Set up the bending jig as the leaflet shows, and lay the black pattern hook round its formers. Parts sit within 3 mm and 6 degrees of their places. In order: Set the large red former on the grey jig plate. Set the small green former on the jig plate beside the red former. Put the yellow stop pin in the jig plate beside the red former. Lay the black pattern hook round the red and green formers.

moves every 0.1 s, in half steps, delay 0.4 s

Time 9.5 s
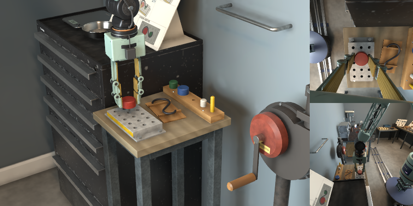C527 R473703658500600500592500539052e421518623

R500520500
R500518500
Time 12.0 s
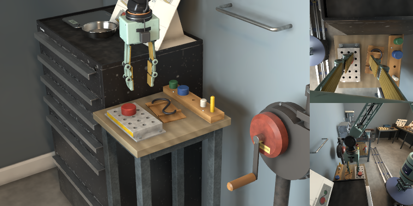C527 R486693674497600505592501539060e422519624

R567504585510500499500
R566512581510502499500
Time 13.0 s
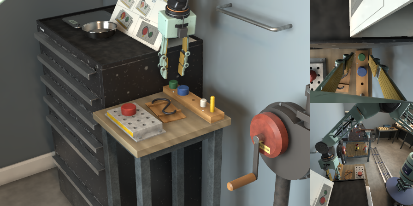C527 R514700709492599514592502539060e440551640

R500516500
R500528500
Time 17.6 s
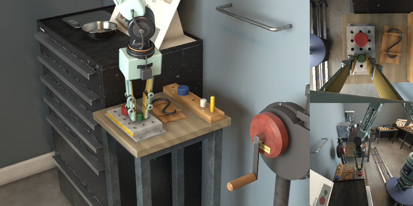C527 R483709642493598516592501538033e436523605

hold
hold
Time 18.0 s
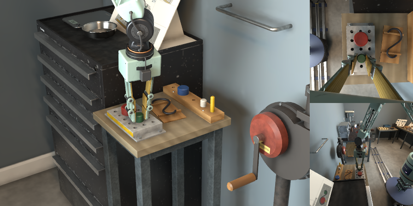C527 R483709642494598517592499538033e436523605

hold
R500496500
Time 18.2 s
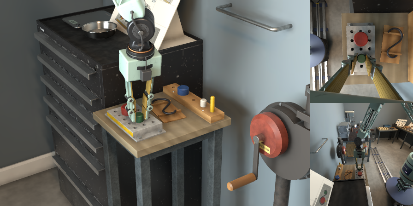C527 R483709642493598516592500538034e436523605

R500478500
R500456500
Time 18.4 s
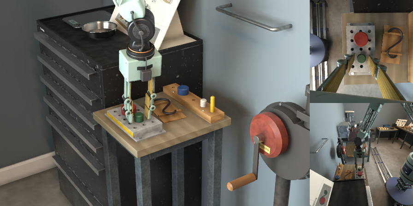C527 R483710642493598516592500538054e436523606

R500432500497508500500
R507420502494516500500
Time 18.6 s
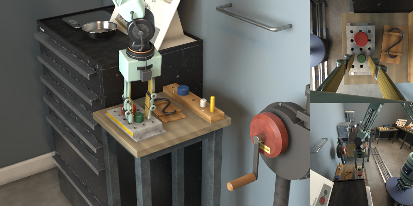C527 R483710642493598516592500538054e436523606

R535428509494522500500
R569448516493524501487
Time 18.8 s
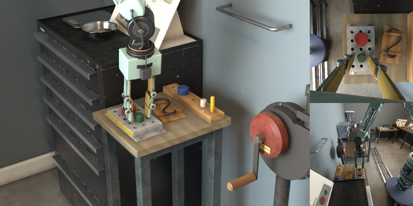C527 R483707642493598516592500539054e435522605

R594474522493524501500
R602490526492524500500
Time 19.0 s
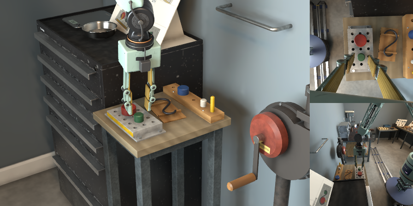C527 R483697642495599515594500533054e429515603

R605500526493524498500
R608504526493524498500
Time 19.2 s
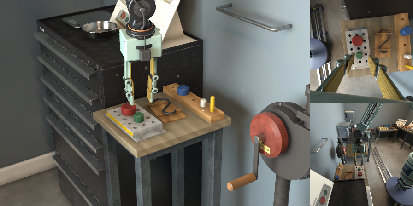C527 R487692643496599514596500527054e427513603

R605504523494524497500
R605504523493524495500
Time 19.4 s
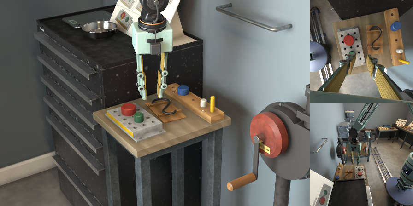C527 R497689645496599511598502519041e429515603

R605504526495524494500
R605504526495524494500
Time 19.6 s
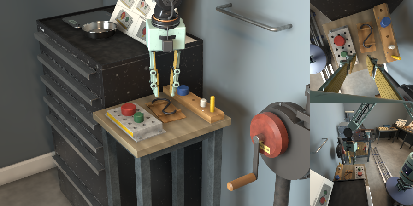C527 R510689648496600508600503508041e436523607

R601508524495524494500
R593514521495522494500
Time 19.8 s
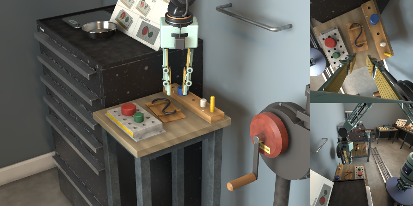C527 R521689650496600506600504499041e441530609

R569522516495518494500
R543526512497512494500
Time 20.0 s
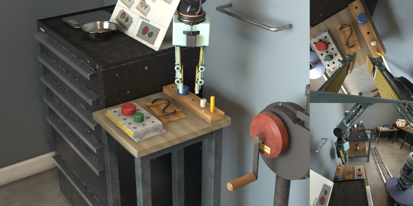C527 R532689653497600504600503491041e446537611

R520520506499506496500
hold
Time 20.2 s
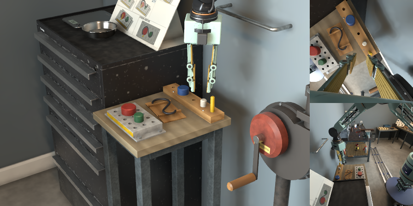C527 R539690655498600502599503484041e448541612

hold
R500500500
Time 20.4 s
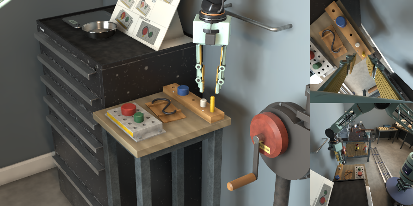C527 R546692656498600500598502479041e453548614

R500504500
R500514500
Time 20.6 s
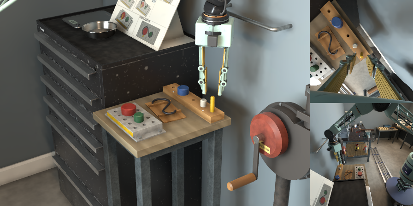C527 R547694656498600500597501477041e454551615

R500526500
R500536500
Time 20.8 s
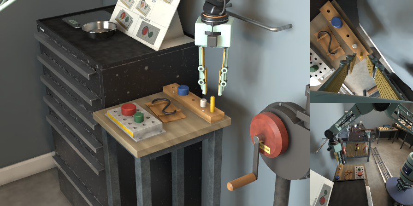C527 R547694657499600500597501477041e454551615

R500534500
R500524500
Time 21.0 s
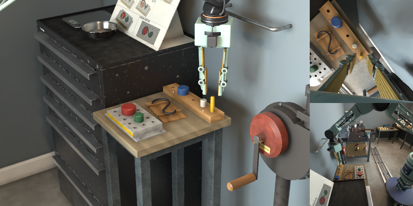C527 R547694656500600500597500477041e454551615

R500514500501500499466
R500506500
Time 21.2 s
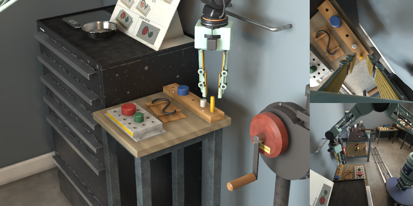C527 R547697656500600500597500477041e455552615

hold
R501502501
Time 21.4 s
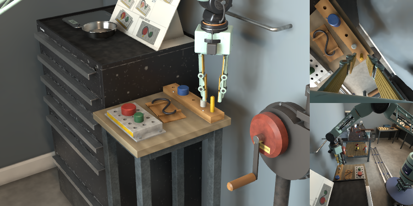C527 R547701656499600500597501477041e456554616

hold
hold
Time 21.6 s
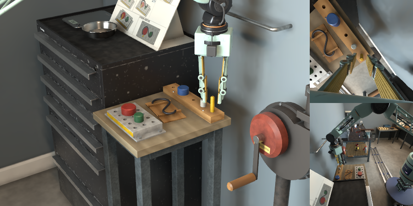C527 R547702656500600500597500477035e456555616

R500500500
hold
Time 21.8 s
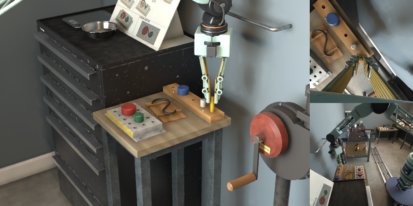C527 R547702656500600500597500477014e456555616

hold
R500480500
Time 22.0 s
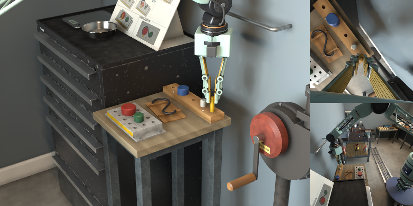C527 R547702657500600500597500477014e456555616

R500456500
R497428500
R492420500
R458432498499500501500
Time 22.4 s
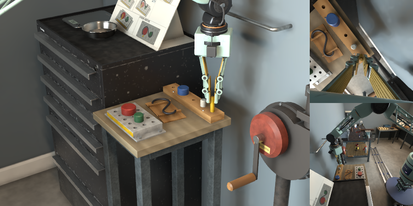C527 R547702657500600500597500477014e456555616

R421450497
R397476497
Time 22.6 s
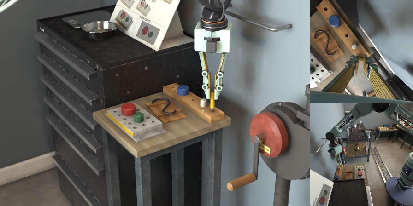C527 R547696657500600501597500477014e455552615

R390490495
R388500494
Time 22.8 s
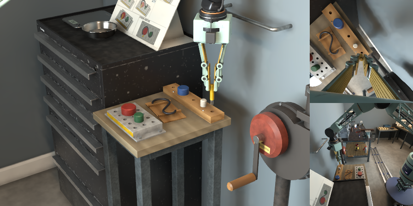C527 R546688656501600501597499477014e452547614

R387500495
R388498497
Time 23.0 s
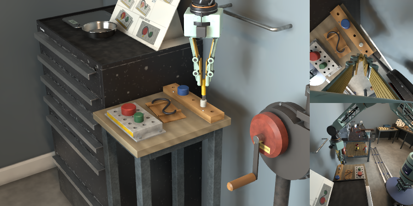C527 R534684656502600501597498477014e443534613

R390498495
R390500495
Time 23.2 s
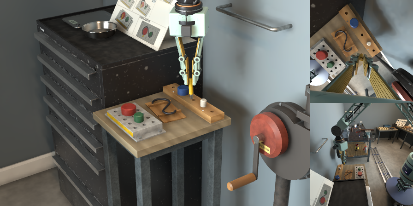C527 R525684656503600501597498477014e440530613

R388500497
R390500495
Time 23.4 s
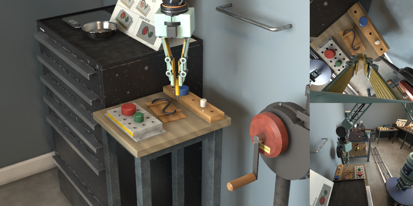C527 R514684655502600501597498477014e434524613

R390500495
R393504496
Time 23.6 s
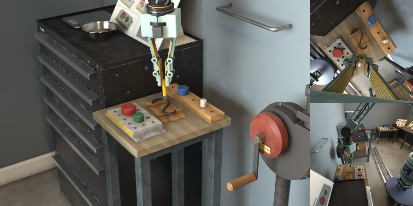C527 R502684655502600501597498477014e427518613

R401508496
R427518497
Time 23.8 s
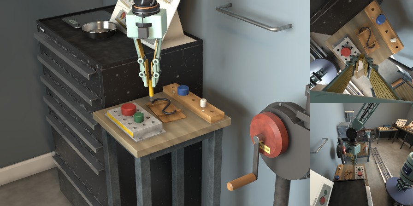C527 R488684654502600501597498477014e419511613

R452524498
R480520499
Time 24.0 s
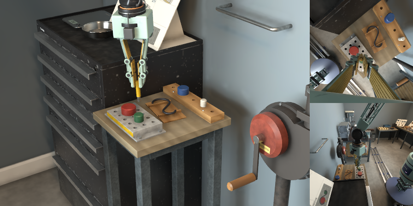C527 R477684654502600501597498477014e413507614

hold
R500498500
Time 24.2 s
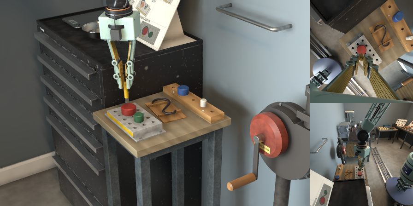C527 R470685653502600500597498477014e411505614

hold
R500502500
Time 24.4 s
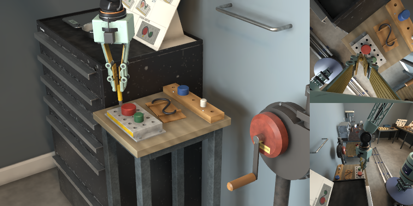C527 R465687653501600500597499477014e409505615

R500518500
R500536500
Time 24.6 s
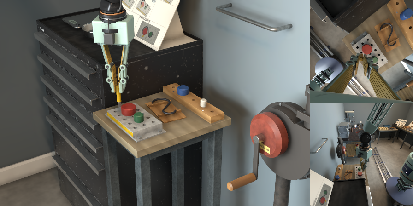C527 R465688653500600500597500477014e410506616

R500546500
R500540500
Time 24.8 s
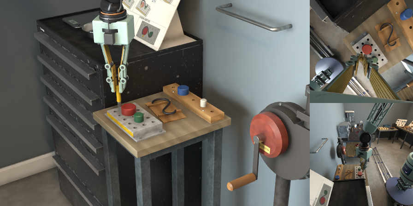C527 R465688653500600500597500477014e410506615

R500534500
R500526500
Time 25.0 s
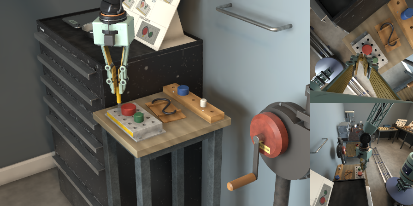C527 R465690653500600500597500477014e411506616

R500524500
R500522500
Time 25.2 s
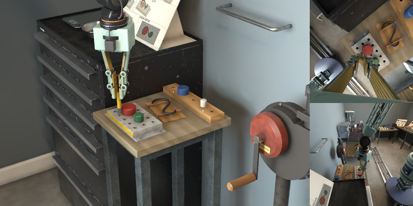C527 R465695653500600500597500477014e414509618

hold
R500502500
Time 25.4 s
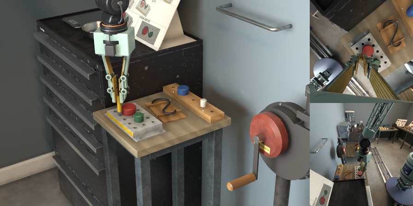C527 R465698653500600500597500477014e416511619

R500500500
hold
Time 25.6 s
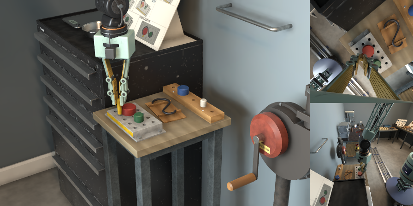C527 R465701653500600500597500477014e417513620

R500500500500500500521
hold
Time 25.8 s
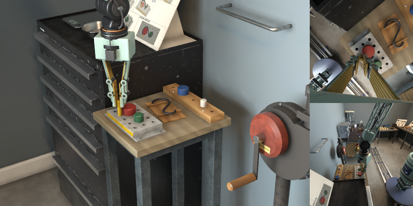C527 R465702653500600500597500477014e418514621

hold
hold
hold
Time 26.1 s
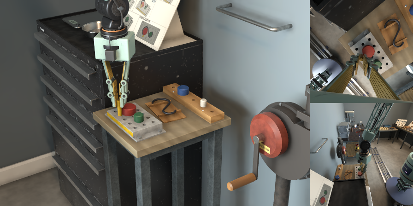C527 R465702653500600500597500477014e418514621

hold
R500496500
